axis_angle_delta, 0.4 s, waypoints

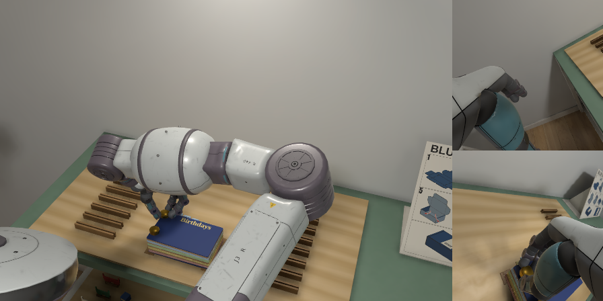R 674 -61 87, 0 1 -100, 53 -85 -1, 14, tips 20 41 153, 34 74 154, 9 76 154. L 632 494 243, 0 0 -100, -100 0 0, 119, tips 21 13 152, 30 -130 154, 6 -130 154. Base. Camera -190 -407 985, 78 16 -61, 21 -98 1

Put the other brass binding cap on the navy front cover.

right position: 0.0 -0.1 0.1; rotation: -0.03 0.00 -1.00 32.8; gripper: 1.3; thumb: 0.0 -0.1 0.0; index: 0.0 0.1 0.0; middle: 0.0 0.1 0.0
left position: 0.0 -0.1 0.0; rotation: -0.68 -0.64 -0.37 0.1
base: 0.0 0.0 0.0
